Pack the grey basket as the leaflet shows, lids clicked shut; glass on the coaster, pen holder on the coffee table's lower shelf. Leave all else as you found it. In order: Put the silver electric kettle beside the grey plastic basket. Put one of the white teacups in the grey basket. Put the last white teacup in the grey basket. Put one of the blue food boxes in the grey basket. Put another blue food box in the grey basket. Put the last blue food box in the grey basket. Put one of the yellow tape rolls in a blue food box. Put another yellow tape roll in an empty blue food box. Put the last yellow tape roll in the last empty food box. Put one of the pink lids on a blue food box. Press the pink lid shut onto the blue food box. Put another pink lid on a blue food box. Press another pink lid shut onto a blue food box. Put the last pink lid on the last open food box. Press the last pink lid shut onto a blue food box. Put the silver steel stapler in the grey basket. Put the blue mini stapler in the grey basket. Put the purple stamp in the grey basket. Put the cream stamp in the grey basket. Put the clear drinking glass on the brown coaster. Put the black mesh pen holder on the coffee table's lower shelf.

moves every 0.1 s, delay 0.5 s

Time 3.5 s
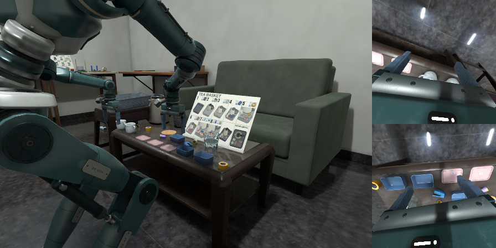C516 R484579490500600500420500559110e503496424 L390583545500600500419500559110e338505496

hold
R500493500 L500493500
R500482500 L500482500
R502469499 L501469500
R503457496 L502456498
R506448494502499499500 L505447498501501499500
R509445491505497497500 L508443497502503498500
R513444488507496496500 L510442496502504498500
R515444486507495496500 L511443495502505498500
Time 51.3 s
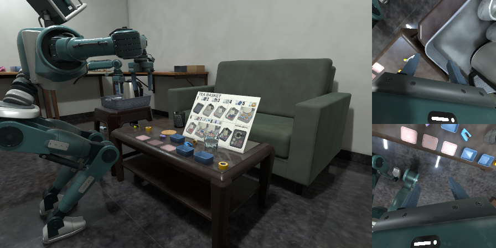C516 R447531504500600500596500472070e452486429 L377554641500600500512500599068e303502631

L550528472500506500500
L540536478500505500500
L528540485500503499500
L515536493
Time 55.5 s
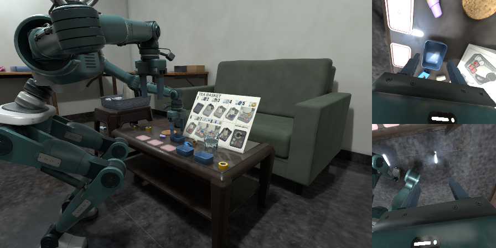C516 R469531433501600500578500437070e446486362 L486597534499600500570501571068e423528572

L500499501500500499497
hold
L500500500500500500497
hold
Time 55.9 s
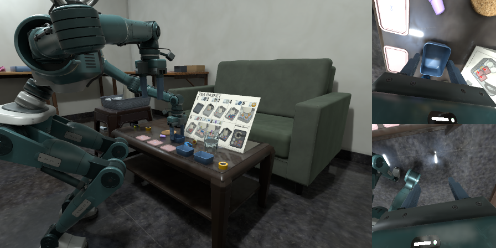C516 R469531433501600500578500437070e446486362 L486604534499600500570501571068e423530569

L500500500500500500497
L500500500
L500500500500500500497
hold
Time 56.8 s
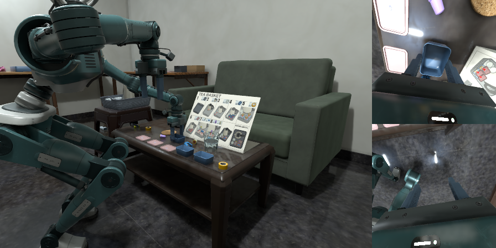C516 R469531433501600500578500437070e446486362 L486604534500600500570500571058e422530569

L476475531
L469475540500499501500e469484542
L465476545e464480542
L463477547
L463478548500499500500
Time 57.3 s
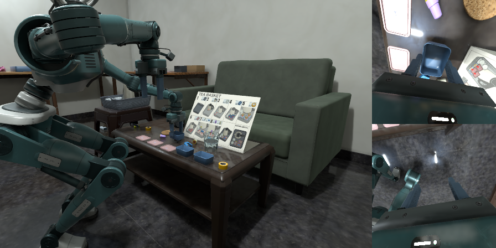C516 R469531433501600500578500437070e446486362 L485598536500600500571500571058e422529572

L463478548
L463478548
L463479548500499501500
L463480548
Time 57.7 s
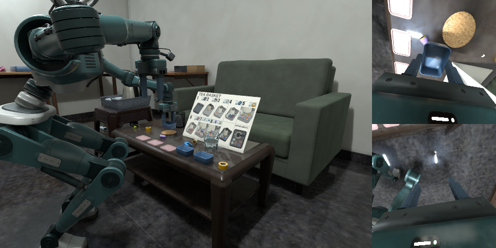C516 R469531433500600500578500437070e446486362 L471587554500600500570500572058e409522589

L463480548500499501500
L463479548
L463479548500499500500
L463480548500499500500
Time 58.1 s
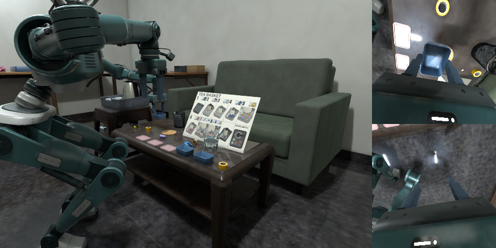C516 R469531433500600500578500437070e446486362 L454577576501600500569500572058e388512603

L463480548500499500500
L463480549500499500500
L463480549500499501500
L463480548500499501500e477482492
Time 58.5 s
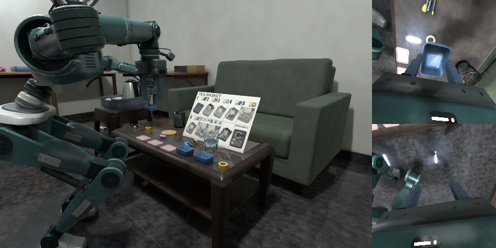C516 R469531433500600500578500437070e446486362 L438568597500600500568500573058e368498609

L463481548e480487492
L463482549500499500500
L463484549
L462485550501499500500
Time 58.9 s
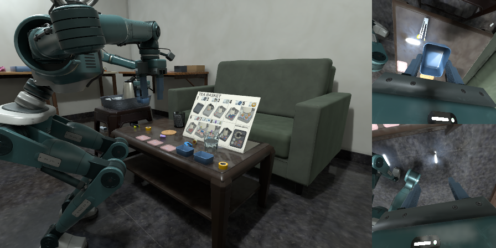C516 R469531433500600500578500437070e446486362 L421559619500600500567500574058e352483607

L462488550
L463493550
L466503545
L471513538
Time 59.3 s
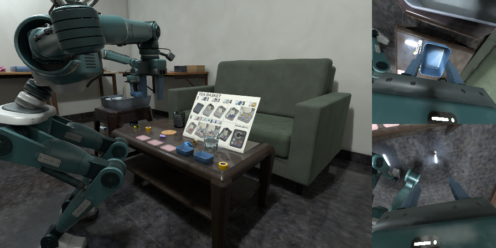C516 R469531433500600500578500437070e446486362 L405550640500600500566500575058e343476603

L482519524
L492519511
L498512504
hold
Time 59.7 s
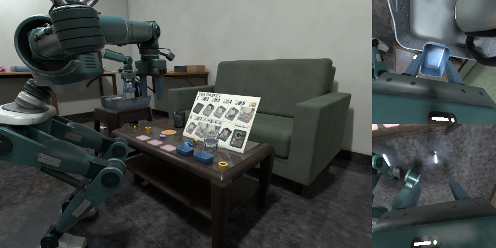C516 R469531433501600500578500437070e446486362 L388546662500600500565500576058e342476603

hold
L501500500500499500500
hold
hold
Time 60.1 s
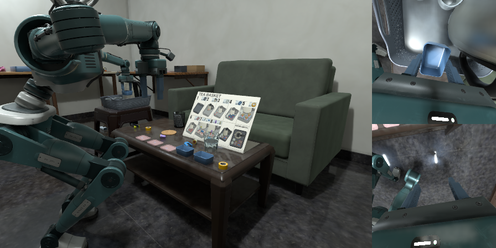C516 R469531433501600500578500437070e446486362 L381553671500600500565500576058e347481606

L500509499
L500519499
L500526499500501500500
L500528499
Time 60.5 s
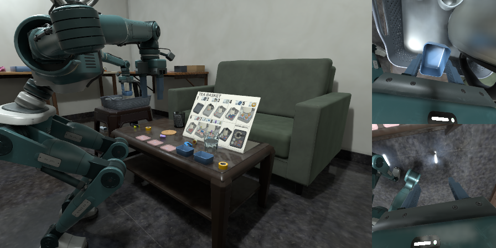C516 R469531433501600500578500437070e446486362 L381554671500600500565500576058e348481606

L501528499
L501527499
L500525500500501500500
L500523500
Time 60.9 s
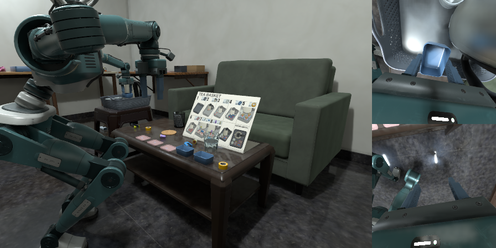C516 R469531433501600500578500437070e446486362 L381559671500600500565500576058e349482606

L500517500
L500511500
hold
L500501499500500500505
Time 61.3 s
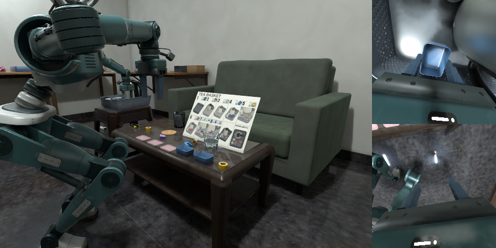C516 R469531433501600500578500437070e446486362 L381571671500600500565500576058e352486607

hold
hold
hold
hold
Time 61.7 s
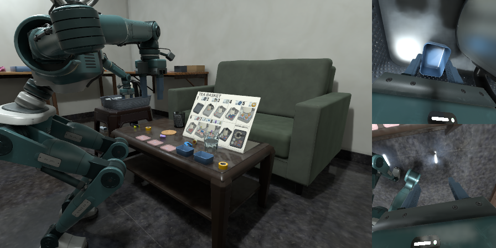C516 R469531433501600500578500437070e446486362 L381578671500600501566500575058e356490608

hold
L501490500
L501478500
L501466498
L504459493499500500530
L512456481
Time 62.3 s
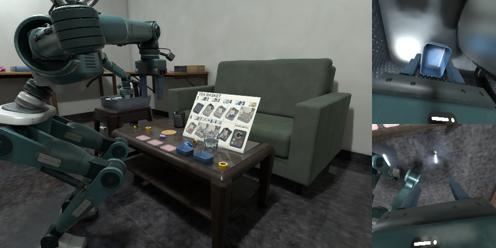C516 R469531433501600500578500437070e446486362 L381578671500600500566500575063e355490608

L520460468500499500500
L527471458500496500500
L531484451500493500500e485489493
L533495448499491500500e492494496
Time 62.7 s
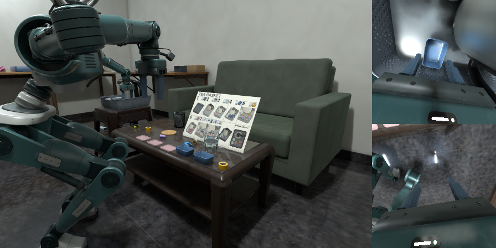C516 R469531433501600500578500437070e446486362 L382567670500600500566500575063e352486607

L534501447499490500500e499496499
L534506447499489500500e504501502
L534509447499488500500
L533511448499488500500
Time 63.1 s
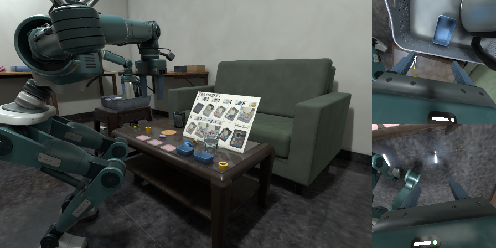C516 R469531433501600500578500437070e446486362 L391552655500600501563500578093e342475603

L532513449500487500500
L532514449500486500500
L533514448499485500500
L533514449499484500500
